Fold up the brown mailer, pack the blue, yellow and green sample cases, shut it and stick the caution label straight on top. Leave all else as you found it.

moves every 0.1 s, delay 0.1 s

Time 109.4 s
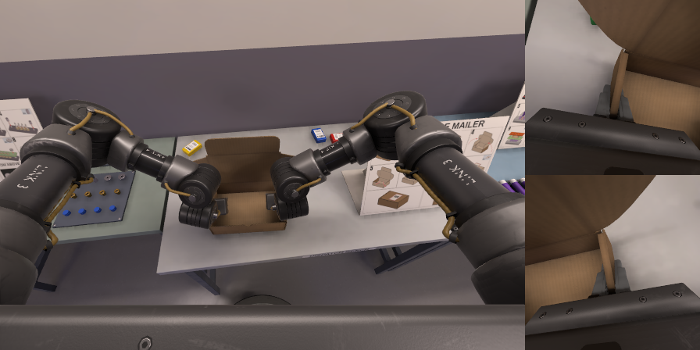C554 R517666345496584555600500507010e565571331 L460666339496584554600500507010e417574328 E500554

R500504490 L498505489 B513500500
R500504489 L498504488 B515500499
R500504488 L498504487 B516500499
R501504488 L498504487e528505502 B516500500
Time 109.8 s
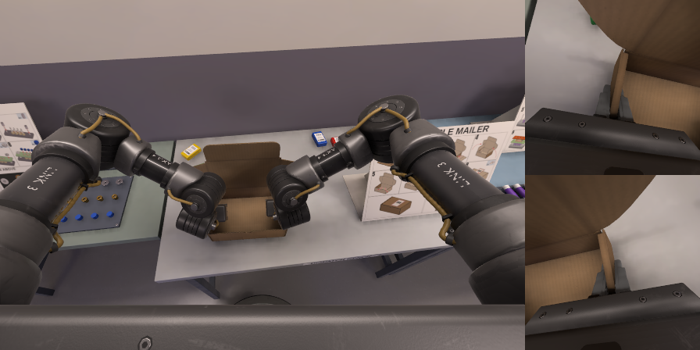C554 R517666340496584554600500507010e563573331 L460666334496584554600500507010e420576328 E500554

R501504488 L499505487e538498505 B515500500
R501504489 L499505488e545494505 B514500500
R501504490 L499504489e546494504 B512500500
R501504492 L499505492e542497501 B510500500
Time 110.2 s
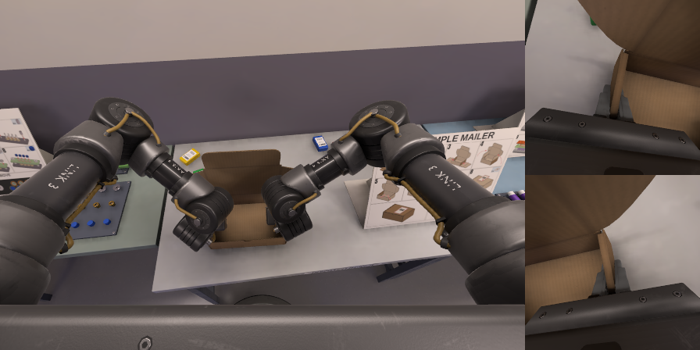C554 R517666333496584554600500507010e559575330 L460666328496584554600500507010e431574329 E500554

R501504494 L498504493e537500499 B509500500
R501504496 L498504496e529503498 B507500500
L498504499e521506497
Le514507497
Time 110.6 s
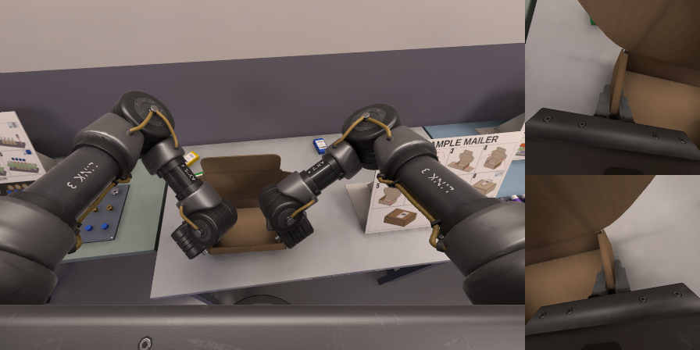C554 R517666330496584554600500507010e556576329 L460666324496584554600500507010e442571330 E500554

R501504503
hold
hold
R500501501500500500500 L500500501500500500500
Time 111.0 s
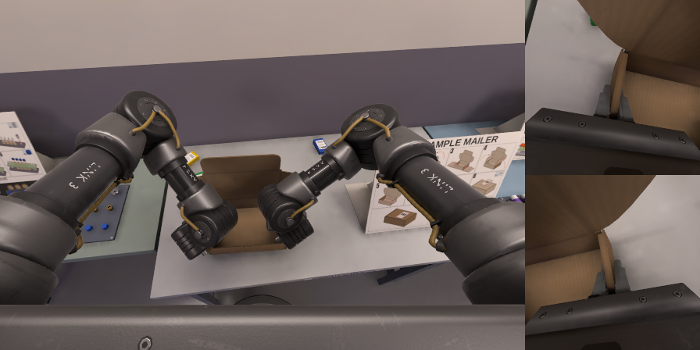C554 R517666330496584555600500507010e556577330 L460666324496584555600500507010e443571331 E500554

hold
R500500501
hold
hold
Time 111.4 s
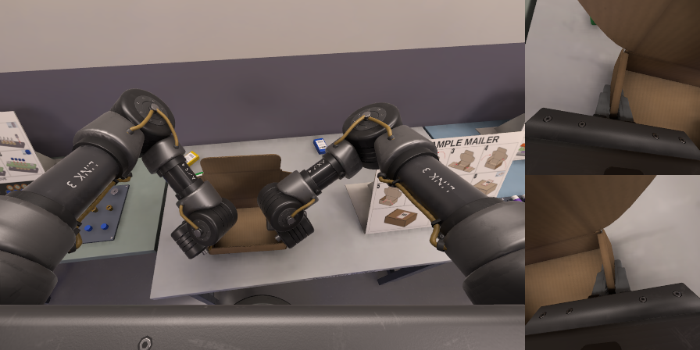C554 R517666330496584554600500507010e556576329 L460666324496584554600500507010e443570330 E500554

R500501500501500500540 L500501500501500500540
R500501501501500500540 L500501500500500500540
R500501501500500500540 L500501500500500500540
R500501500500500500535 L500501501501500500540
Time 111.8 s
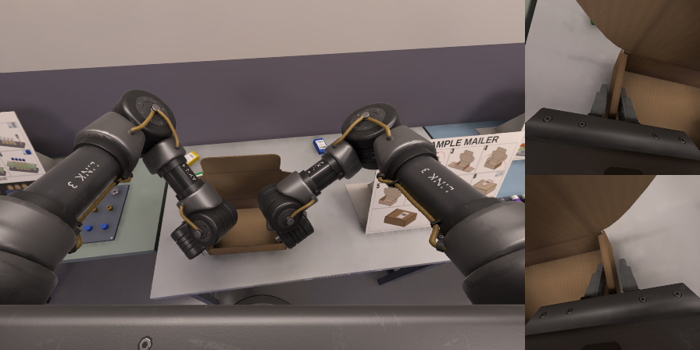C554 R517666330496584554600500507032e556576329 L460666324496584554600500507026e443570330 E500554

L500501501501501500540
L500501501501500500540
L499501500500500500533
hold
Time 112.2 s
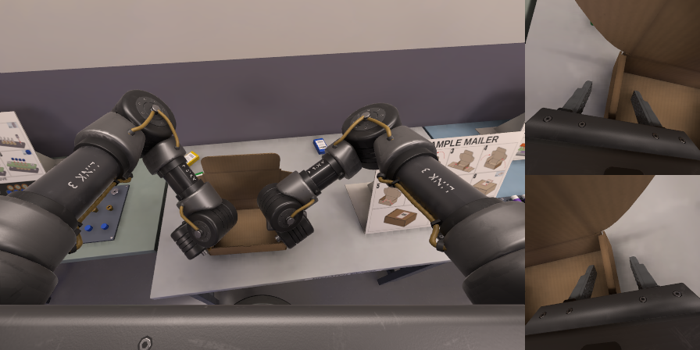C554 R517666330496584554600500507060e556576329 L460666324496584554600500507078e443570330 E500554

hold
L500501501
R500498498500500500500 L500497499499500500500
R500491492497500500500e491484503 L501489494496501500500e503480504
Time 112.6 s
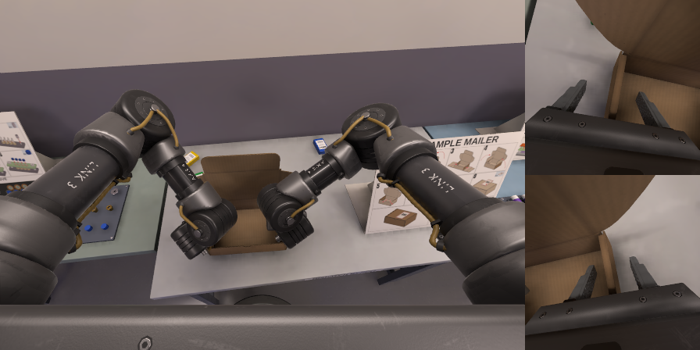C554 R517666330496584554600500507060e556576329 L460666324496584554600500507089e443570330 E500554

R500483486493500500500e488470505 L501481489492501499500e500466505
R501479483490501499500e489461507 L501477486489501499500
R501478480488501499500e499467506 L500475483486500500500
R501474479484500498500e514470506 L499471481482501499500e452465502
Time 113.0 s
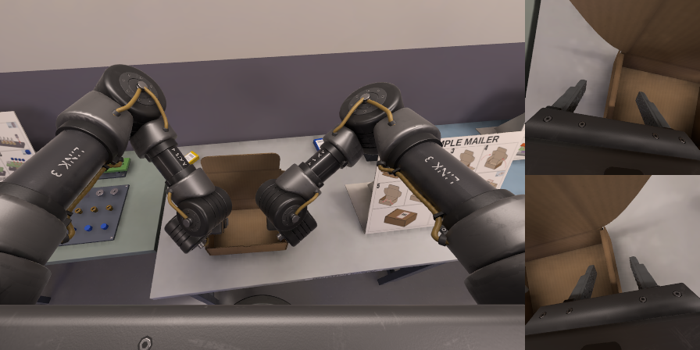C554 R517660325497589546600500507060e552567331 L460659320497590544600500506089e441560332 E500554

R505472480482500499500 L493470483480504499500e434467496
R515472486482500499500 L480474493482509499500e415474490
R527478494485499499500 L466482504487515500500
R540486506 L455490515493520499500
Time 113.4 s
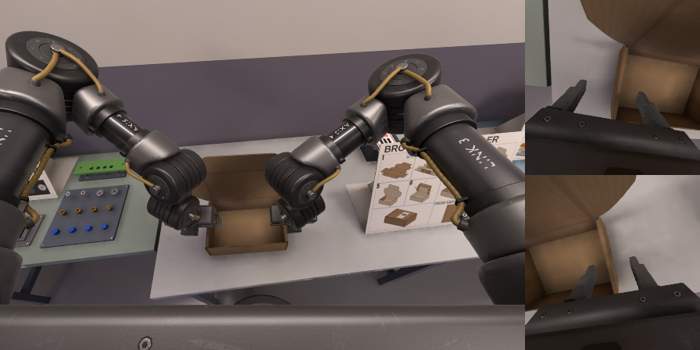C554 R521649318498597526600500506060e561556333 L456648315500597523600501499089e420548331 E500554

R549495515498499500500 L449496522498523499500
R555499520503499500500 L447500526500524499500
R554500523504498501500 L452500531501524500500e433500454
R549501530504498501500 L460500540501524500500e454496463
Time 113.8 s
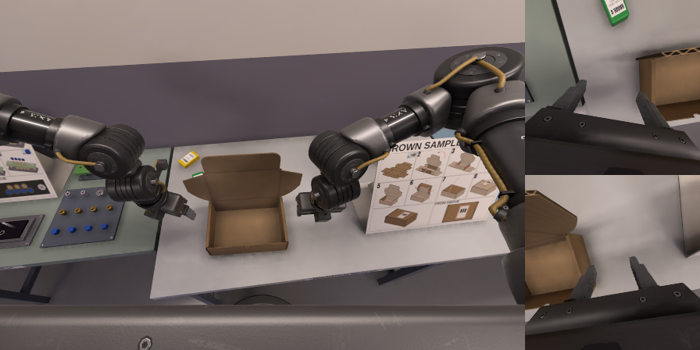C554 R539647324498597523600500508060e586552331 L437647323507598518595499469089e383546316 E500554

R540503540504499501500e557500479 L469499548501525500500e474496478
R527505550504499500500 L476500554501524500500e489498490
R516505557504499500500 L484501555501524499500e502498502
R509507558504498500500 L496507553501525499500
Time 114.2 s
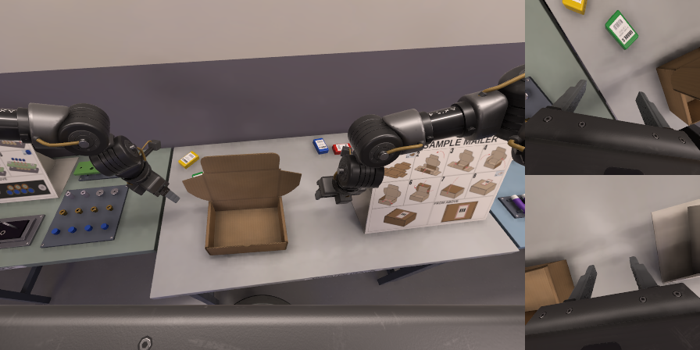C554 R553648340497596528599500510060e608553324 L424647342512598516581499441089e370546306 E500554

R507506559504498500500 L513511548501526500500
R508505558504498501500 L532515540501525500500
R509505558504499501500 L543517532501524500500
R509506558504499501500e492505504 L544518526501522500500
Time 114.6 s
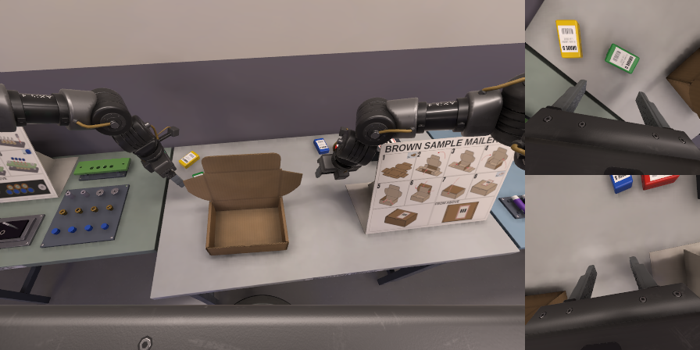C554 R556650363496594533599500513060e611555323 L431651359518598511556499417089e381547314 E500554

R507506557505499500500e485505507 L535514521501517500500
R506505558505499500500e482506508 L519509512501509500500
R505505557504498500500e478509509 L506503503501503500500
R506505558504498501500e474511510
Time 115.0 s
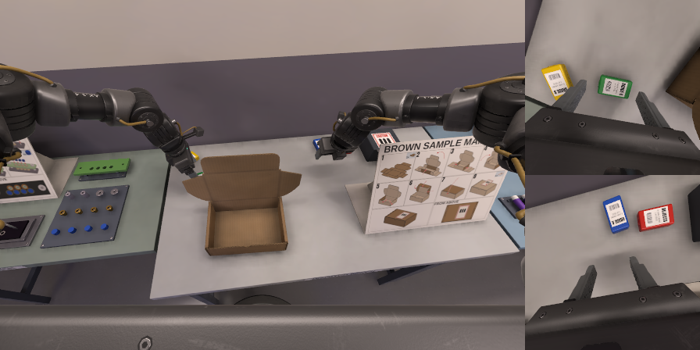C554 R560653385495593537599500514060e606557324 L442657366520598508539499408089e395552323 E500554

R505505555504498501500
R505505552504499501500 L500500500
R504504542504499500500
R501503524
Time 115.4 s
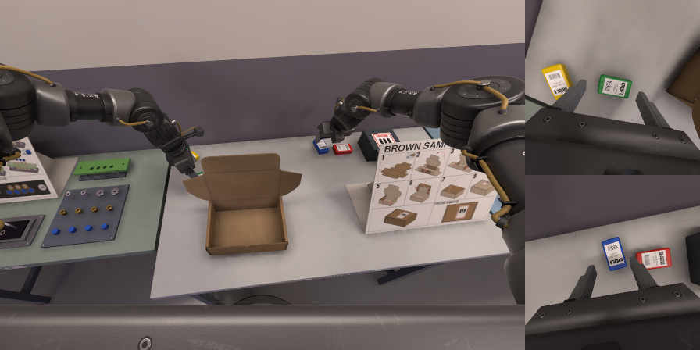C554 R563655406493591541599500516060e595562329 L443656366520598508539500408089e395552323 E500554

R499501508501500500500
hold
hold
hold
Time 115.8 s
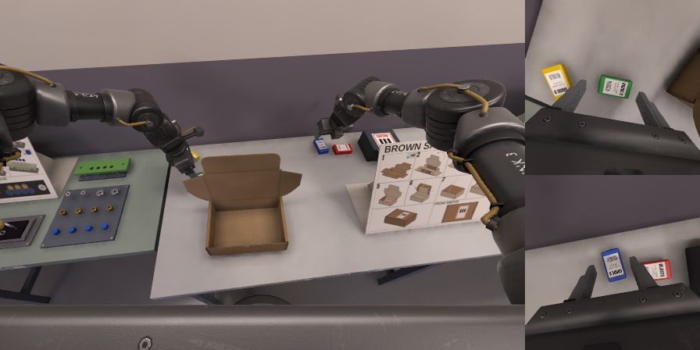C554 R563655410493590542599500517060e590564330 L443656366520598508539500408089e395552323 E500554

hold
hold
R499500500 L499500500
hold
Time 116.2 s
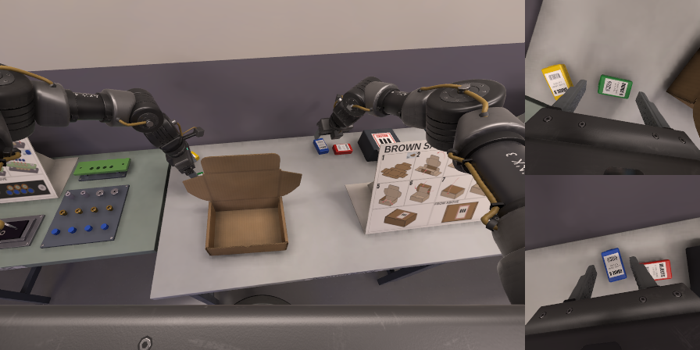C554 R563655410493590542599500517060e590564329 L443656366520598508539500408089e395552323 E500554

hold
hold
L499519496500499500500
L498536491500498500500
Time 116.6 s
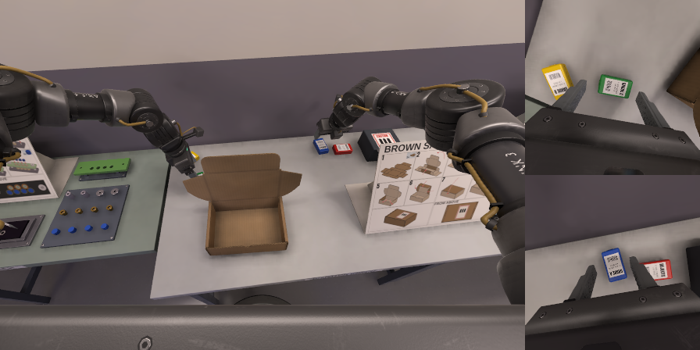C554 R562655410493590543599500517060e589564330 L442657366520598509539500408089e395552323 E500554

L498540491
L499529497
R500500500 L500516500
hold
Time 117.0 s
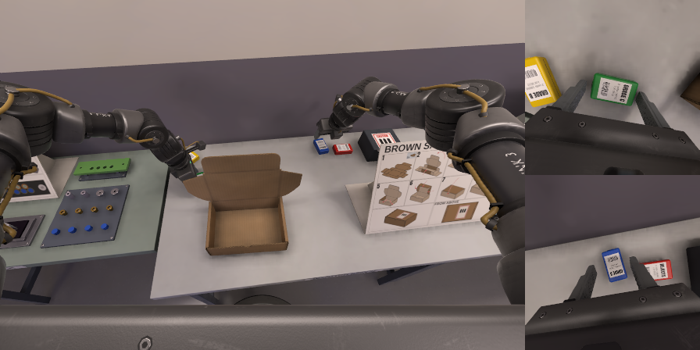C554 R563655410493590542599500517060e590564330 L442670364520598509541500409089e396561323 E500554

hold
hold
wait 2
L500500500500500500477
hold
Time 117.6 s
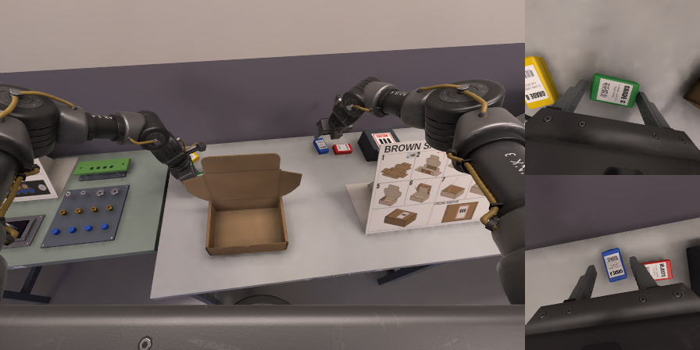C554 R563655410493590543599500517060e589564330 L442671364520598509541500409089e396562323 E500554

hold
hold
hold
hold
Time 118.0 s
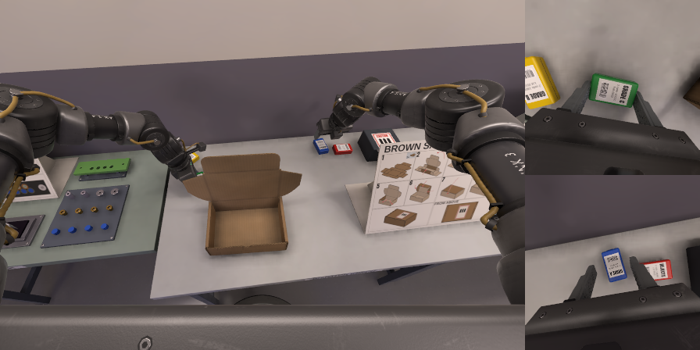C554 R562655410493590543599500517060e589564330 L442671364520598509541500409073e396562323 E500554

L500496499
L499477498500500500490
L497456495e486467497
Re500500500 L491448484500502500500e475459490
Re500499500 L483453470500503500500e467463482
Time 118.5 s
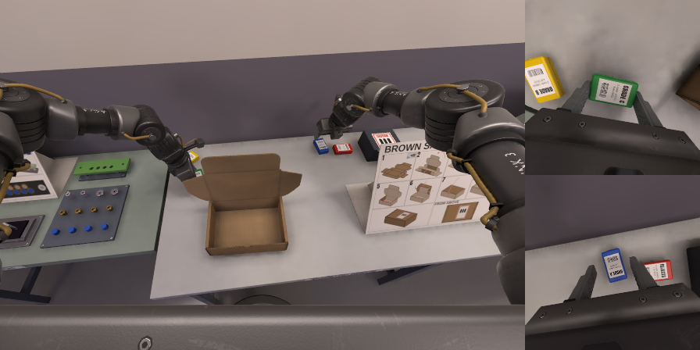C554 R563655410493590542599500517060e589564329 L441663363520598509541500409073e394557322 E500554

L476466458499504500500e457479473
L471473453499505500500e454488467
L469479451499505500500e453490463
L470480449499505500500e458488462
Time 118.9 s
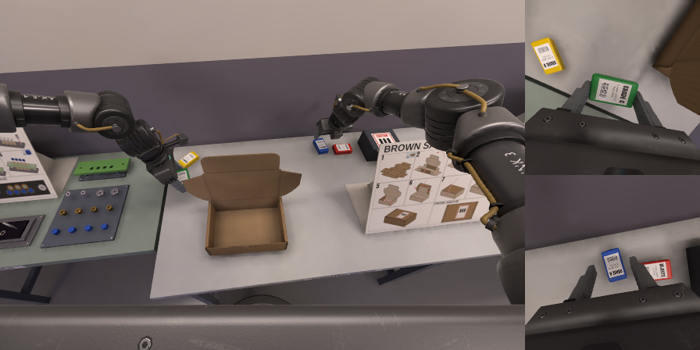C554 R562655410493590543599500517060e589564330 L434648350520598508536500407073e378546313 E500554

L480481446498506499500e466490465
L492484444495506499500e477491474
L512489445492506499500
L530494450489506499500
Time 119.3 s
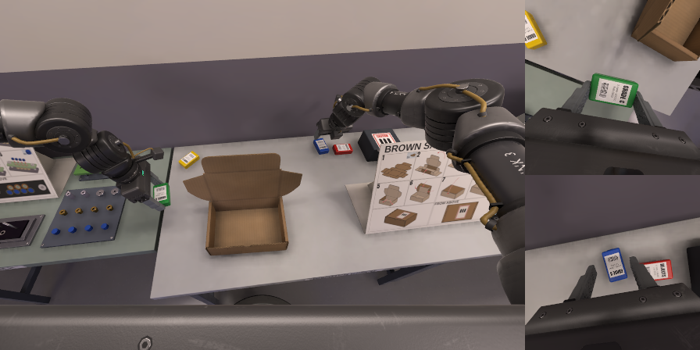C554 R563655410493590542599500517060e589564330 L426641329521598505529498404073e365542300 E500554

L544499456488506499500
L550501463490506499500
L555501476495505499500e543503538
L558501490500505499500e553502540
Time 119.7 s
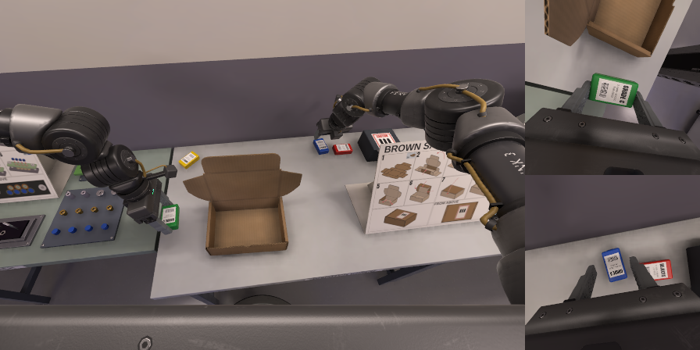C554 R563655410493590542599500517060e589564330 L440640312522597490522485404073e372543307 E500554

L560502501504505500500
L560503508506505500500
L561503511507505499500
L560503512508505499500
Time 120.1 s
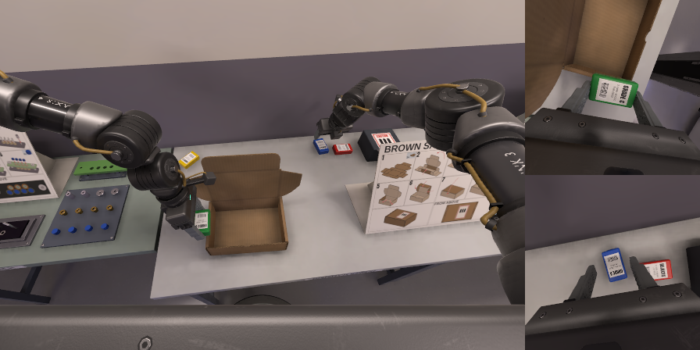C554 R562655410493590543599500517060e589564330 L462641311521597491515488402073e394544322 E500554

L558509511508505500500e565508521
L553518509507504500500e561514516
L537534506505503500500e542528509
L519549503e520542503
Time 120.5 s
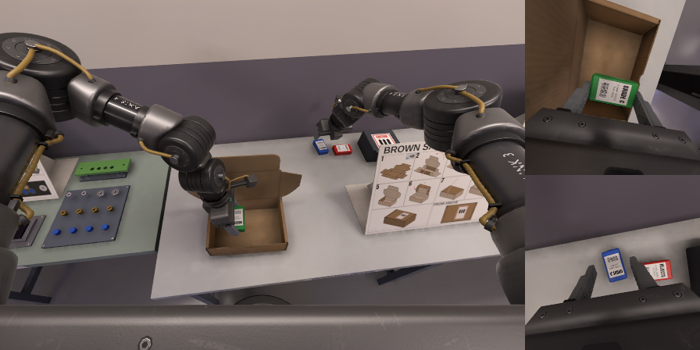C554 R562656410493590543599500517060e589564330 L485646315521598499509497400073e418548331 E500554

L505553502e507546498
L498548501501500499500e501539496
L497536500e499528496
L498524499e499521496
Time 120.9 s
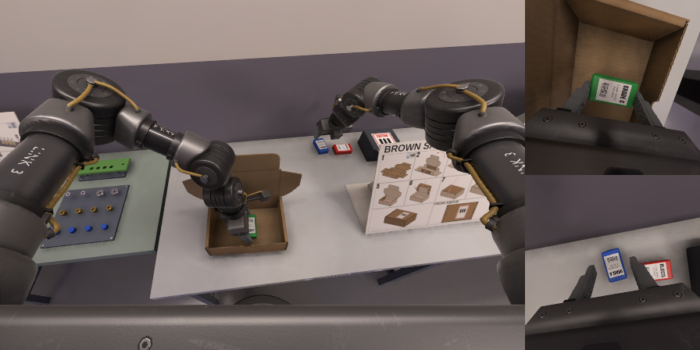C554 R562655410493590542599500517060e589564330 L490663316521598501507499400073e425563331 E500554

L500512499e499511498
hold
L499500500
hold
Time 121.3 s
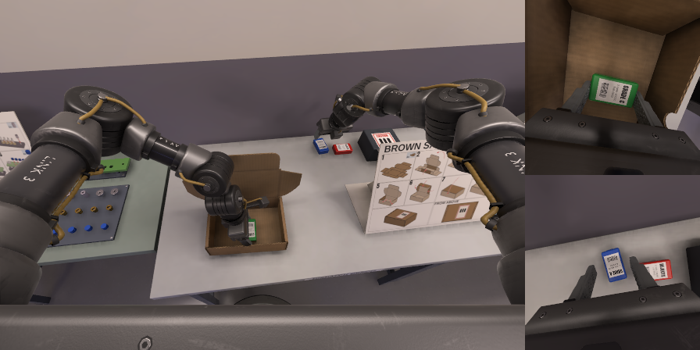C554 R562655410493590543599500517060e589564330 L490670316522598502507500400073e424568330 E500554

hold
hold
hold
L500499499
L500499499
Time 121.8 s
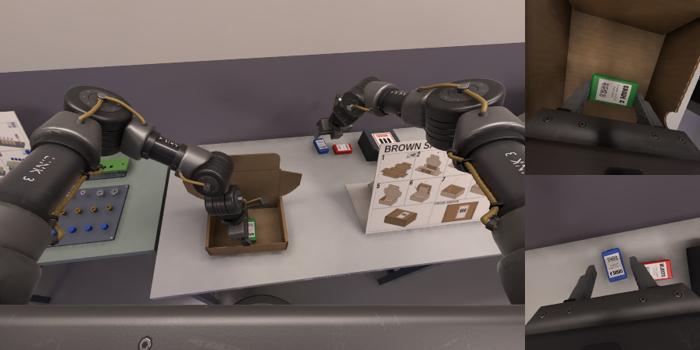C554 R562655410493590543599500517060e589564330 L490670316522598502507500400073e424568330 E500554

hold
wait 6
R500500500500500500495 L500500500500500500510
L500500500500500500507
hold
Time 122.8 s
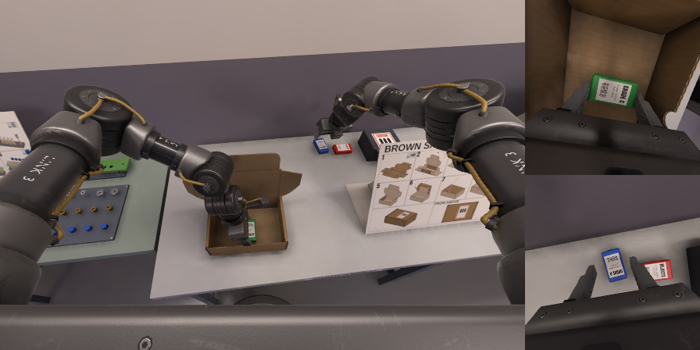C554 R562655410493590543599500517060e589564330 L490670316522598502507500400075e425568330 E500554

hold
R499509499 L500495500
R498527499500499500500 L500484500
R498540499499499500500 L500474500
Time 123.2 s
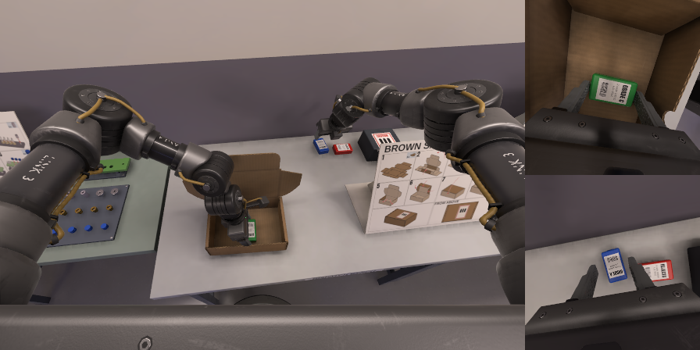C554 R562657410493590543599500517055e589564330 L490668316522598501507500400080e425568330 E500554

R499537500 L500468500
R500524500 L498463499
L491456496499499500500
R500502499 L480458492497496499500
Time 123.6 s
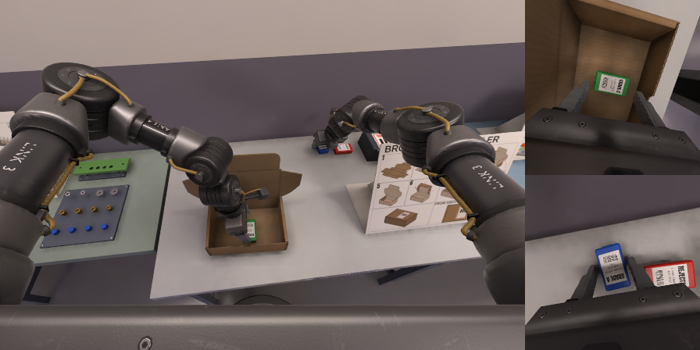C554 R562670410493591541598500517055e582575329 L489655316522598502508500400080e424559331 E500554

L463472487495494499500
L450488483493492498500e443489486
L444497481492491498500
L443500481492491498500
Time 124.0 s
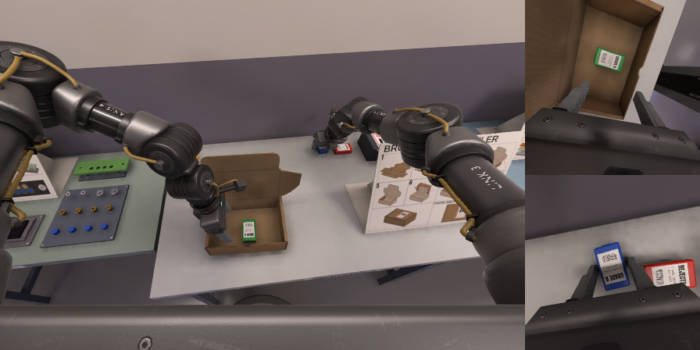C554 R562670410492591542598500517055e582575329 L475646311524597497516493401080e409550329 E500554

L444500481493491498500
L446500488495491498500
L447500502498490498500
L450500520502490499500e448497459
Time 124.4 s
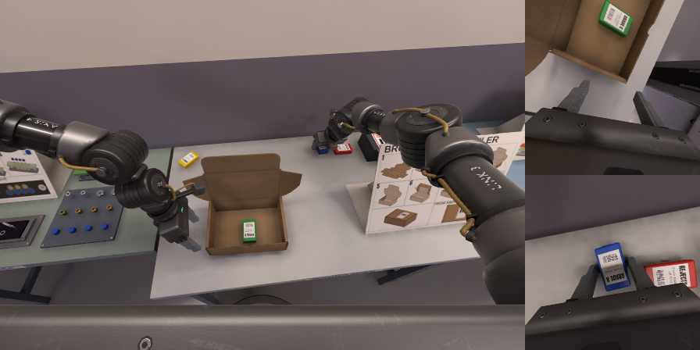C554 R562670410493591542598500517055e582575329 L454646305527596493527485405080e383550316 E500554

L454501535506490499500e460495464
L459501544509490499500e468495467
L461500547509490499500
L463500548509490500500
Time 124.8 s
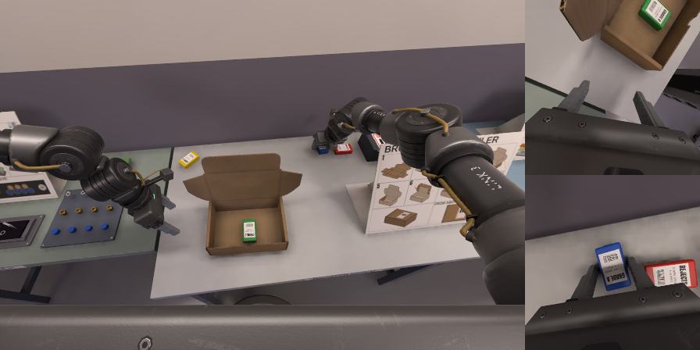C554 R562670410493591542598500517055e582575329 L436646318530595504540492409080e366549301 E500554

L466500550509491500500
L473503552508491499500
L485505555506490498500
L496508558504490498500e516504520
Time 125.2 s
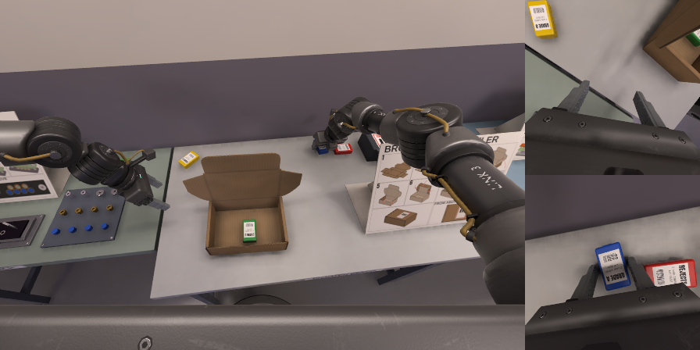C554 R562670410493591542598500517055e582575329 L424647338529594518551500414080e360550294 E500554

L504509559502490498500
L507509559502491498500
L508509558502491498500
L508509558502491498500
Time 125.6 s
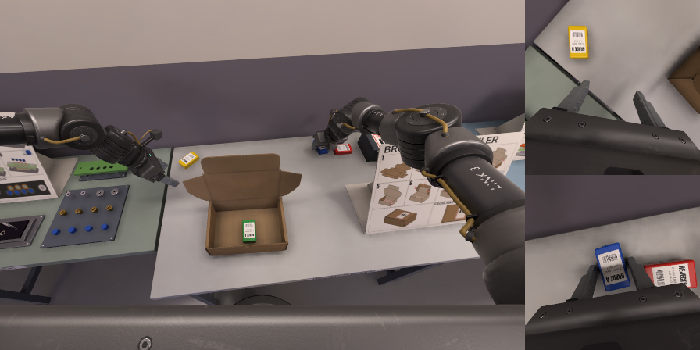C554 R562670410493591542598500517055e582576329 L424650360529593524561501421080e367552303 E500554

L508509558502491498500
L508509557502491498500
L508508553501492498500
L507507540501493498500
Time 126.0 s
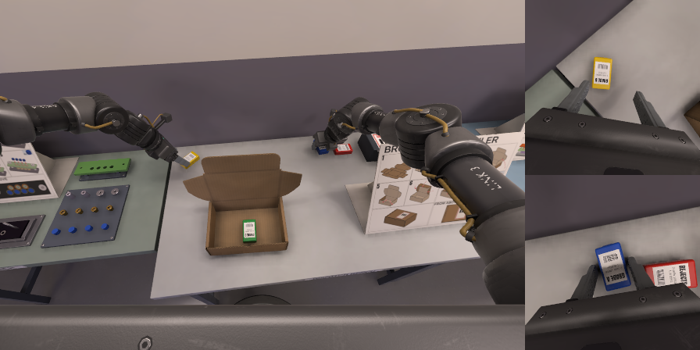C554 R562670410493591542598500517055e582576329 L427654383529591529570500429080e380558313 E500554

R500500500 L504503522
hold
hold
hold
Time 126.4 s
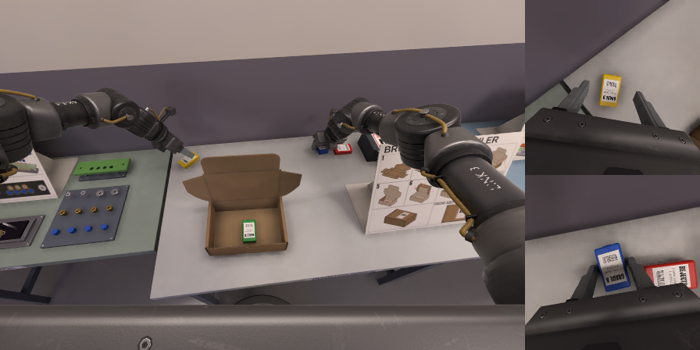C554 R562670410493591542598500517055e582576329 L428655391529591531574500432080e387561318 E500554

hold
hold
R501500500 L501501500
R501500500 L501501500
